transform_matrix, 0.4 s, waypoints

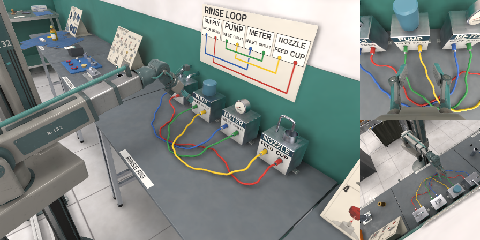R 224 741 185, 18 62 -77, 96 -28 0, 60. Base. Camera 800 -63 726, -50 66 -56, 79 61 0
matrix: 0.219 0.959 0.178 0.224 0.735 -0.282 0.616 0.741 0.641 -0.003 -0.767 0.185; gripper: 0.060
base: 0.000 0.000 0.000

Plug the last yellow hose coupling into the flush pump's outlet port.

done
